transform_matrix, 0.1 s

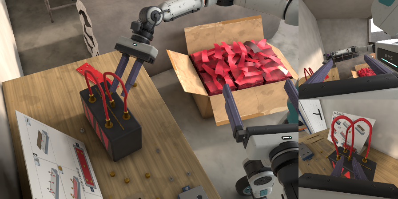R 675 -195 184, 50 65 -57, 75 -66 -9, 33. L 380 65 428, -9 -99 -7, -100 9 2, 128. Base. Camera 695 491 959, -11 -63 -77, -99 17 0
right matrix: 0.436 0.746 0.503 0.675 0.381 -0.659 0.648 -0.195 0.815 -0.091 -0.572 0.184; gripper: 0.033
left matrix: 0.010 -0.996 -0.088 0.380 -0.071 0.087 -0.994 0.065 0.997 0.016 -0.070 0.428; gripper: 0.128
base: 0.000 0.000 0.000

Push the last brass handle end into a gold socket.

right matrix: 0.452 0.741 0.497 0.680 0.392 -0.665 0.635 -0.198 0.801 -0.093 -0.591 0.186
